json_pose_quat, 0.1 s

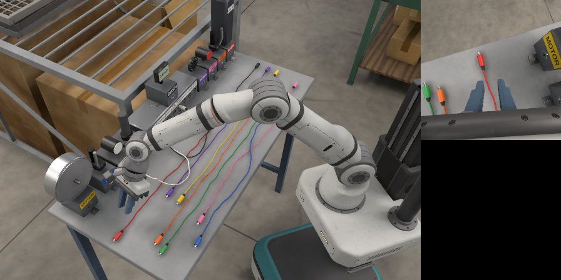R 754 -114 921, 37 19 -91, 49 -87 1, 22. Base. Camera 711 588 1956, -21 -63 -75, -95 31 0
{"arm": {"position": [0.754, -0.114, 0.921], "rotation": [0.049, -0.945, -0.248, -0.207], "gripper": 0.022}, "base": [0.000, 0.000, 0.000]}

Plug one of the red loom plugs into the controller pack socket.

{"arm": {"position": [0.775, -0.085, 0.910], "rotation": [0.068, -0.923, -0.318, -0.205]}, "base": [0.000, 0.000, 0.001]}
